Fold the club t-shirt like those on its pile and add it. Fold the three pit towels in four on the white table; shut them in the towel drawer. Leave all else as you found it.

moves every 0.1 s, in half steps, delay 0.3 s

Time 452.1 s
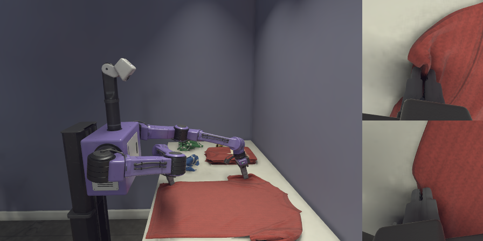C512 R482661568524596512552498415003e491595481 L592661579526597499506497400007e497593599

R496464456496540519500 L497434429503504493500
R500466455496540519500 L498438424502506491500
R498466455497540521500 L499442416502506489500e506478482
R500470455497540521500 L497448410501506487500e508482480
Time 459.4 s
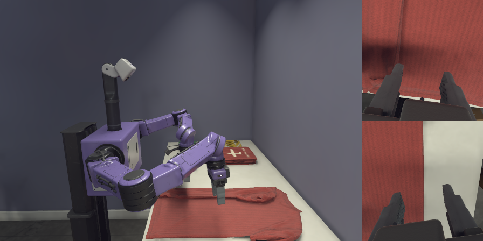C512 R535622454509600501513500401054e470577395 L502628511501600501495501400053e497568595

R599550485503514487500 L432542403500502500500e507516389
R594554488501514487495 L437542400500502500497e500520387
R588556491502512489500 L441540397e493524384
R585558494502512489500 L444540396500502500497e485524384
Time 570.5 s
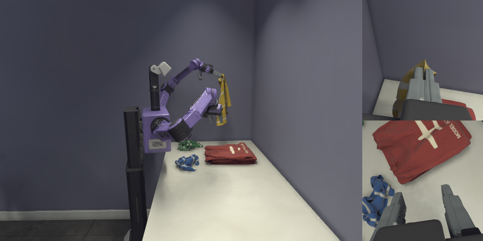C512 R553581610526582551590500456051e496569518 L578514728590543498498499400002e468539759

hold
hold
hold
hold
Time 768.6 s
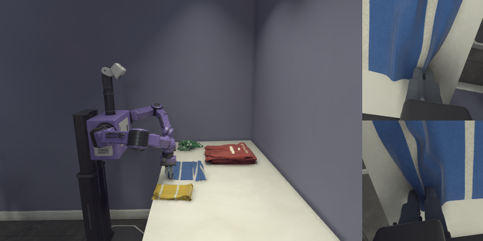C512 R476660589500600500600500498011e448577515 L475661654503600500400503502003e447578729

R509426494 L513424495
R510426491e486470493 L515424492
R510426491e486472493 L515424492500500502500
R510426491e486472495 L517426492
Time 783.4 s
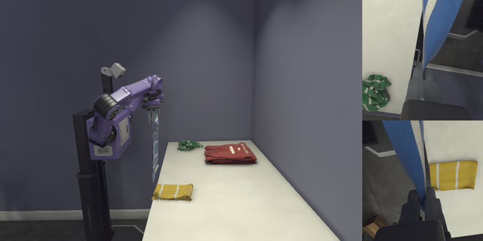C512 R456573582499600500600501498011e418537511 L457573647499600500400499502003e426535723

R592520499 L592520499e544516471
R592524499 L592524499e544520471
R590528497 L590528497e544522471
R586534498 L586534498e543526473
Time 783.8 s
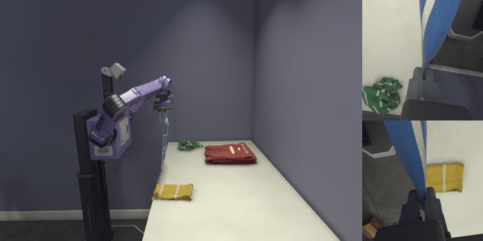C512 R473575581499600500600501498011e426538515 L474575647499600500400499502003e434537718

R580544497 L580544497
R572554499e545538516 L571554497
R564566499 L566564499
R558572501 L557572499
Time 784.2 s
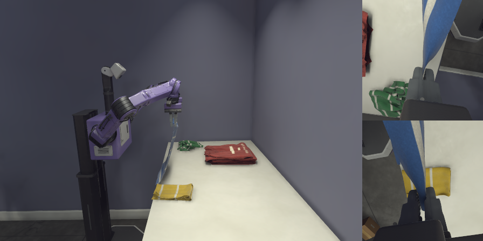C512 R487579581499600500600501498011e434541520 L488579647499600500400499502003e441541713

R551578500 L551578500
R547580499 L547580499e531546493
R547580499 L545580500e531548493
R545580500 L545580498
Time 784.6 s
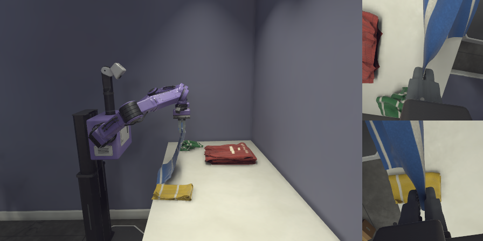C512 R499588581499600500600501498011e441547523 L500588647499600500400499502003e448546710

R547580499 L547582497
R545582500e530548513 L547582499
R545582500 L545582500
R541580499 L541580499
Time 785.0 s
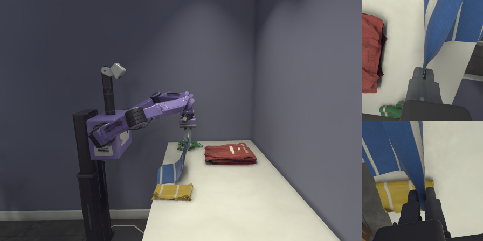C512 R507601581499600500600501498011e447554524 L508601646499600500400499502003e453554709

R533566498 L533566500
R522550499 L523548501e514530490
R512528499 L512528499e507520496
Le504512499
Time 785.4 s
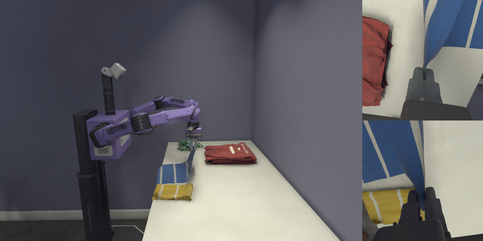C512 R516617581499600500600501498011e451562527 L517617646499600500400499502003e457561705

hold
R500500500
hold
hold
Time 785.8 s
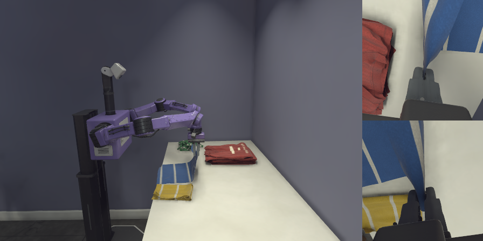C512 R519623580499600500600501498011e453565528 L520623646500600499400500502003e459565704

hold
hold
hold
hold
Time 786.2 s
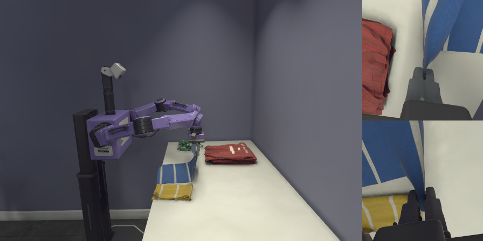C512 R519624580500600500600500498011e453565528 L520623646500600499400500502003e459565704

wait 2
R500496500 L500496500
R498482500 L502482500
R496464501 L502464501
R492440500e492478500 L504438501
R490422500e490470502 L506420501
R488412501e486464503 L508408500
R488412501e487462507 L508408498
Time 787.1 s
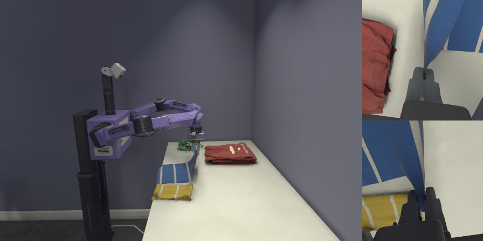C512 R519622581500600500600500498011e453564528 L520622646500600500400500502003e459564704

R490426500 L508422500
R492452500 L506444501
R498500500 L504490501
R504548499 L504538499
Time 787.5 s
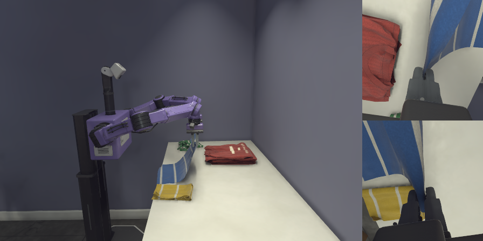C512 R517610581500600500600500498011e451558529 L521609646500600499400500502003e458558701

R506582499 L502570500e510532514
R508594500 L502584500e510540518
R506596501 L500584500e509540519
R502590500501500498500 L494582499500500498500e507536519
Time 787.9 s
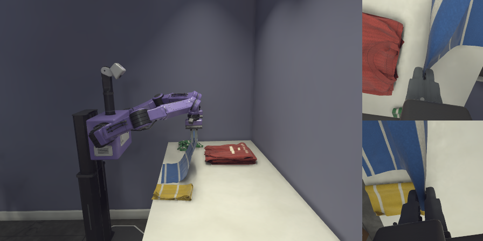C512 R516605581500600500600500498011e450557529 L522603646500600500400500502003e458556699

R481568498501500496500 L467560500501500496500
R462542497501500494500 L438538500501500494500
R442524497500500492500e474504451 L416522500500500492500
R432516498500500492500e469502448 L405516500498500492500
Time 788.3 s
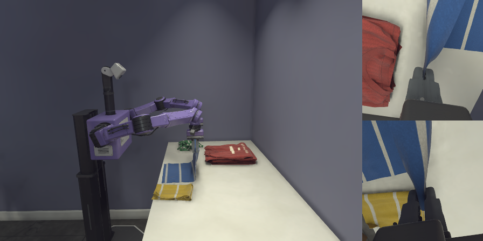C512 R517621581499600500600501498011e452563528 L522617646500600500400500502003e459563702

R428518499500500492500e467504448 L405518498498500492500
R430520498500500492500e468502454 L411522499501500494500
R440520498 L428520499501500496500
R454514497499500496500 L446516498
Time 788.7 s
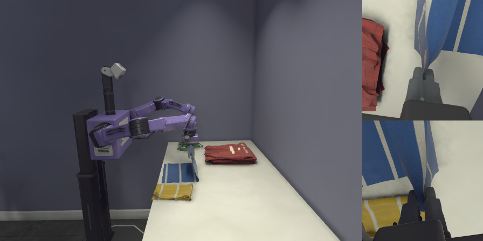C512 R509627580504600500600496498011e449565520 L511622646505600500400505502003e455562711

R471508499 L467508500500500498500
L485504499
hold
hold
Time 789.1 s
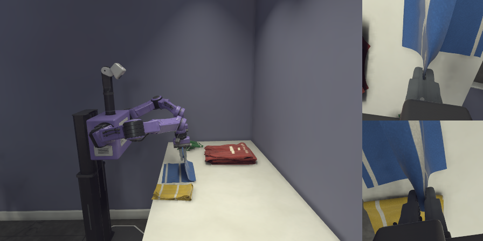C512 R500630580508600500600492498011e444565514 L499625646508600500400508502003e451561718

L500500500
hold
hold
hold
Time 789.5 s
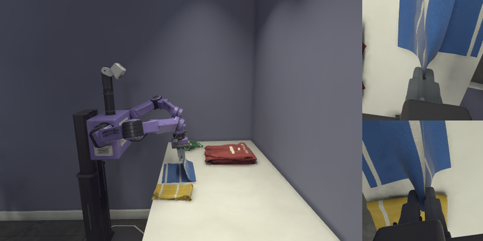C512 R497630580508600500600492498011e443565513 L496626646509600499400509502003e451561719

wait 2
R492504500500500498500 L489506498500500498500
R482512500501500496500 L477514499e496510511
R471520499501500494500 L463526499501500494500
R463528499500500492500 L454534499500500492500
R458534498500498492500 L450542498500502492500
R458540498500500492500 L450546498500500492500
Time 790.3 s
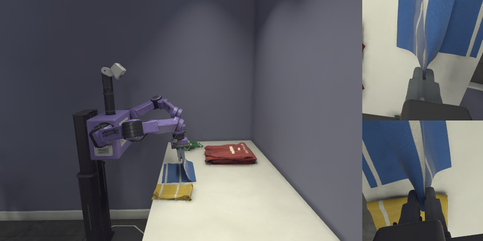C512 R496631580509600500600491498011e443565512 L495627646509600499400509502003e450561719

R460542497500500492500e487522479 L450550498500500492500
R463546499500500492500 L454552497500500490500
R465548498500500490500 L456554498500500490500e500524510
R467550498500500490500 L460556497499500488500
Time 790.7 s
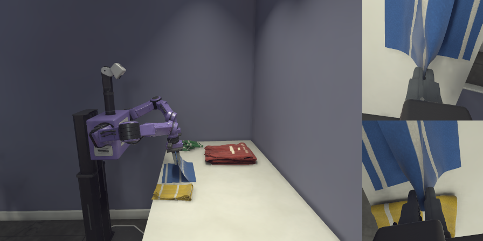C512 R490636579514599500599486498011e440567508 L487634645514599500401514502003e449563722

R469550499499500488500 L463558499499500488500
R471552499499500488500 L465560498499500488500
R473554498500500490500 L467560498500502490500
R475554498502500489500 L468560497500502490500
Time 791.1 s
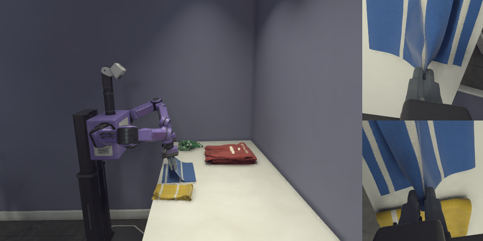C512 R484644579520598500598480498011e438570505 L480643645520598500402520501003e449566724

R479546499500500492500 L477550497500500492500e512528497
R485534499501500494500e499522494 L484538500499500494500e507524496
R492518500 L490522500499500496500e504516499
hold
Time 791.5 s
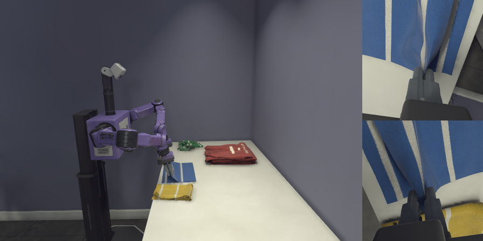C512 R479653579526597499597474498011e438574504 L474653644526596499404526502003e451570723

L498502500
hold
R500500500
hold
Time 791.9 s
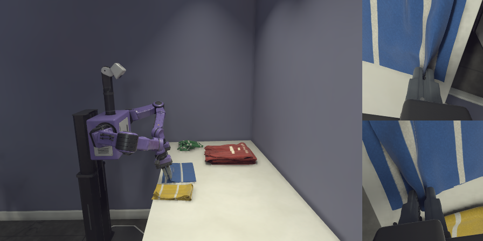C512 R478658579529596500596471498011e438577503 L472658644529596499404529502003e452573722

R496498501500500498511 L498496500500500500514
R490492500 L490490500
R484486500500500502524 L485486499500500502523
R480484501499500506500 L484484500501500506500
R486480501500496510500 L485482499500496508500
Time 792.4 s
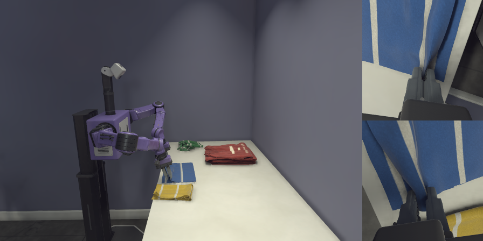C512 R477658579529596500596471498022e437577503 L472658644529596499404529502017e451573723

R497474503498492511500 L492478500498488511500
R508462506499484513503 L498468500499480513507
R516450508497478515500 L502456501497470515500
R521440511498472519500 L502448501498464519504e493470497
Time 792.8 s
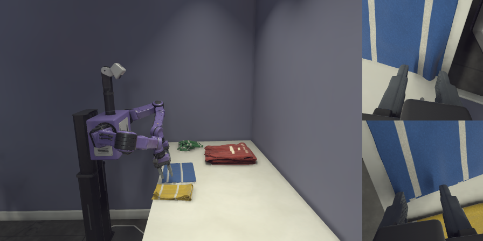C512 R475655579527596500596473498046e437575503 L469655644527596499404527502040e451571723

R524434513499470521500 L504444501496460519500
R521438511498472519503e509480512 L504448499496464519500
R516450508499478515500 L502458500497472515500
R510468506500486508500 L500472498498482511500
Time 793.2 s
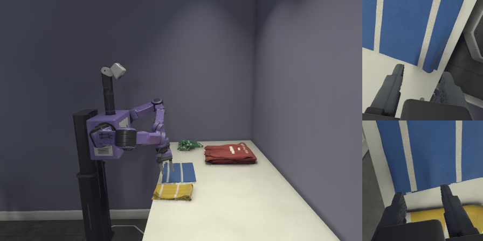C512 R477648580518598501598482509049e437571504 L469649645519598501403519487051e450567722

hold
L500494500500496502500
hold
hold
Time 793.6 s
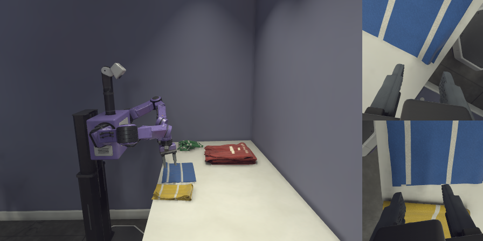C512 R480639581509600502597491523052e438568506 L470641645509600502405509469051e449563722

hold
R512500516499492502500 L500502500500492500500
R526500533499482502500 L501502498499482502500
R546500555497472505500 L503504497497470503500
R556500571497464505500e560508570 L505504497497462505500e504498493
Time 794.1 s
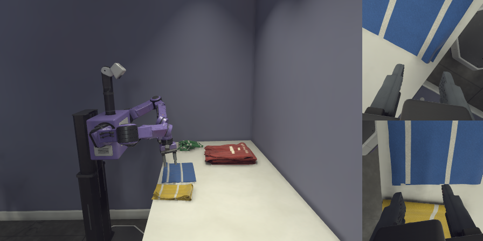C512 R480638582509600503597491524052e438568506 L470641645508600502406509468051e449562722

R562500578497458505500 L505506497497458505500
R560500580497454503500 L503506497497456505500
R558500581499454502500 L503508497497454505500
R554500580499454502500 L501508498497454503500
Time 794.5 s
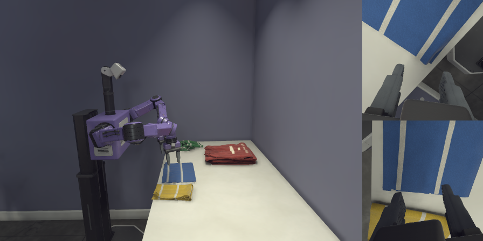C512 R486638589506600502593494537052e445568514 L470641644506600502411507455051e449561721

R547498577499454504500e541524587 L501510498497454503500
R543500576497454505500e534526584 L501510496495456503500e501502498
R536500574497454503500 L501512496495456505500e502504500
R532502573499454502500 L501512496495456505500e502504500
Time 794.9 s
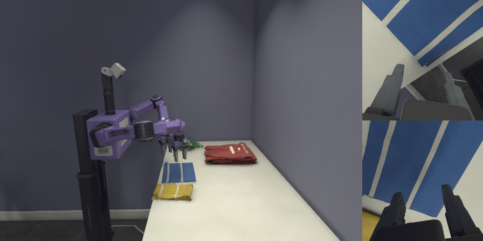C512 R495638601503600501582497557052e455570529 L471642644503600502424504436051e450560719

R528506576498454500500 L500514498497458503500e501500498
R525516578498454500500 L500516498496458501500e501500498
R524526583498454500500 L500520498498460500500
R522534583498454500500 L500524498496460501500
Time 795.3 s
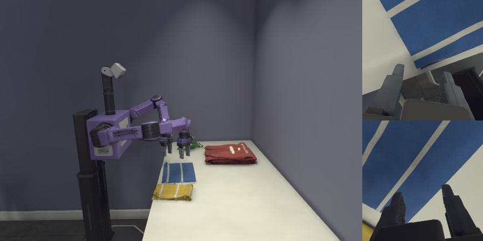C512 R502638615500600500562500579052e460574543 L471644643500600500445500416051e450560719

R519540582498454499500 L500526498496462501500
R519544578498454499500 L500526498496460501500
R514544569498454499500 L500526498498460500500e505506497
R513544556498454499500 L500526498498462500500
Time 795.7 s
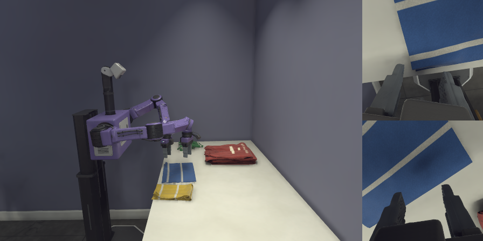C512 R506641626499600499542502591052e462579559 L471647643500600499464499407051e450560718

R508548543498458499500 L498530499498466500500
R505552532498464499500 L498534499498470500500
R503552520500476500500 L494538499498480500500
R501548512 L489538498
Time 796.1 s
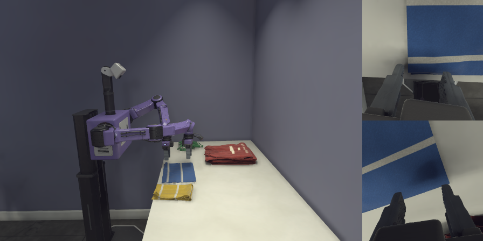C512 R509649640499600497513504599052e460586575 L471652642500600497489497401051e451561717

R499538504 L489530498
R499526502e497520503 L492522500
R500518500 L494516499
R500514500 L494514499
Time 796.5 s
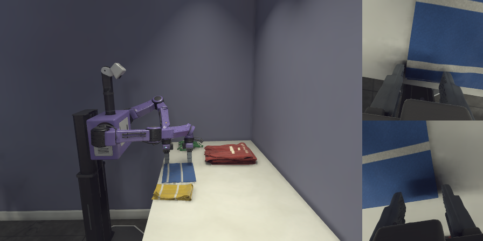C512 R510657644499600496497504600052e457591583 L470657642500600496502496400051e453562716

R500512500 L496512499
R500510500 L496512501
R500508500
L498504500
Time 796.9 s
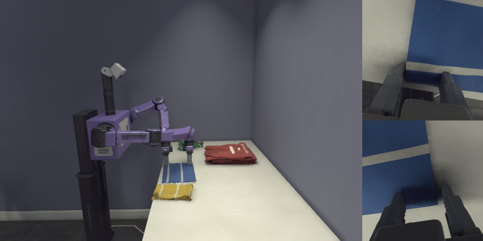C512 R509662645499600496496504600052e457594583 L469661642500600496503496400051e454564715

hold
hold
hold
R500502498502500500492 L500500500502500500493
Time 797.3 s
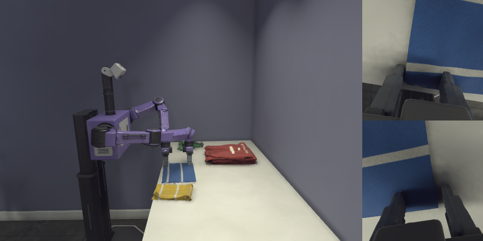C512 R509663645499600496496504600052e456594584 L468663642500600495503495400051e454564715

R501502496 L499502496
R500502492502500500489 L500502492502500500492
R500502490500500500500 L502502489e507506494
R499502488500500500492 L502502489500500500493
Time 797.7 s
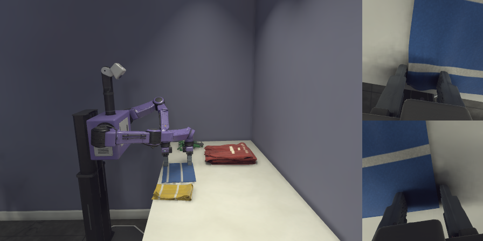C512 R509663645500600496496504600044e456594584 L468663642500600496503496400044e454564715

R501502487 L502502489
R501502487500500500492 L502502489500500500493
R501502487 L501502487
R502502489500500500493 L501502487500500500492
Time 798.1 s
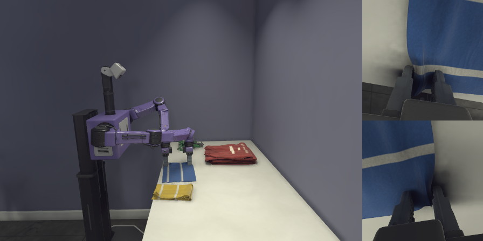C512 R509663643500600497496503600029e457594581 L468663641500600496503496400028e455565713

R501502487 L499502488
R502504489500500500494 L500502490500498500495
R501504487 L500502490
R501504487 L501502487500500500495
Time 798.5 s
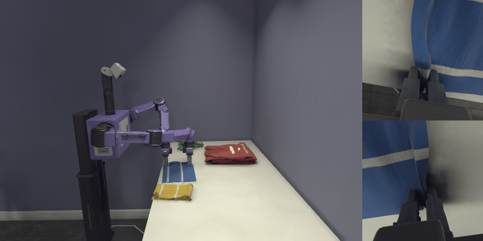C512 R509663641500600497497503600014e458594579 L468663639500600496503496400013e456565712

hold
R502504491 L500504492
hold
hold
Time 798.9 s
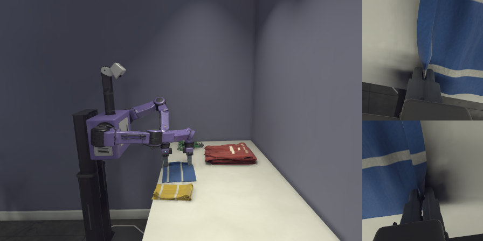C512 R509663640500600497496503600007e459593576 L468663637501600496503496400004e457564710

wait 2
R501492494 L501492494500500502500
R502478489 L502478489
R501462479502500500495e510484463 L503462479502500501500
R501448471504500501500 L501450471504500499500
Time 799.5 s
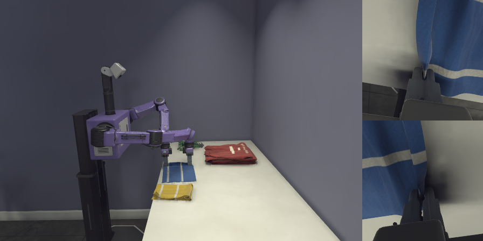C512 R509663639500600497496503600007e459593575 L468663636501600496503496400004e457564709

R499444463506500501500 L499444463504500499500e501470469
R502444456 L500444457504500501500e504472464
R503450452 L501448452504500501500e505476460
R502454448 L502454448
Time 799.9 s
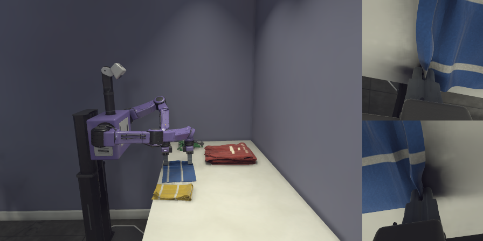C512 R510658636500600498496502600004e460591570 L469658634500600497503497400004e457561707

R503458444 L501460444
R502462440 L502462440
R502466438e496486439 L502466438
R504470437 L500470440
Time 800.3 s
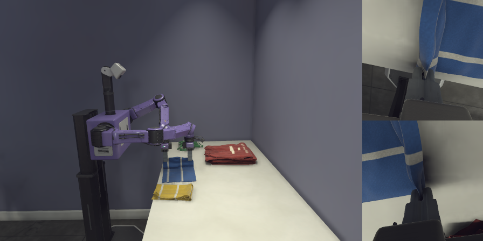C512 R510649629500600500497500600004e462586560 L469649626500600500503500400004e457557701

R502476448 L501476451
R503484460 L501482463e505498470
L501490477
R502496491
